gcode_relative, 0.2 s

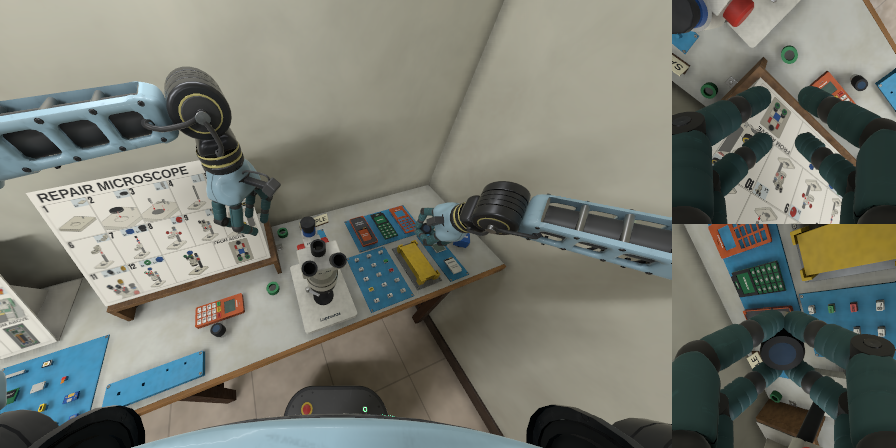R 496 -233 1005, 49 16 -86, -87 -1 -50, 0, tips 20 -7 129, 19 8 130, -19 8 130, -19 -9 130. L 426 169 1121, -1 0 -100, -92 40 0, 17, tips 19 17 131, 19 -16 131, -19 -16 131, -19 16 131. Base. Head 0 50. Camera 136 0 1460, 64 0 -77, 0 -100 0

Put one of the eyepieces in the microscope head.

T1 G91 G1 X0.8 Y0.1 Z-0.3 A0.0 B0.0 C0.0 S0.1
T2 G91 G1 X0.8 Y0.1 Z-0.3 A0.0 B0.1 C0.0 S17.0
M100 (base) -31.0 -2.4 0.0
